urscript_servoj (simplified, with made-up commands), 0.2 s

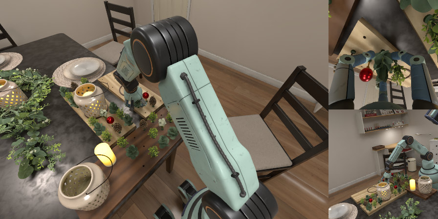R joints 6 31 94 -16 33 -13, 553 -106 66, 19 -19 -96, 93 35 12, 46, tips 0 -30 146, 23 15 144, -30 17 146. Torso joints 191. Base. Head -42 50. Camera 33 159 676, 48 -43 -76, -67 -74 0
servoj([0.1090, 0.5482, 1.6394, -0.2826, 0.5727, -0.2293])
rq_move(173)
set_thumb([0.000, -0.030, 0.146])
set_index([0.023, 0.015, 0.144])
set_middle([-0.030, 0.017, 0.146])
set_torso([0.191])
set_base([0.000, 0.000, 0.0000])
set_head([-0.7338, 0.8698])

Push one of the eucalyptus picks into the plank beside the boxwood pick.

servoj([0.1095, 0.5722, 1.6326, -0.2827, 0.5640, -0.2281])
rq_move(201)
set_thumb([0.000, -0.012, 0.139])
set_index([0.003, 0.002, 0.135])
set_middle([-0.004, 0.002, 0.135])
set_base([0.000, 0.000, -0.0002])
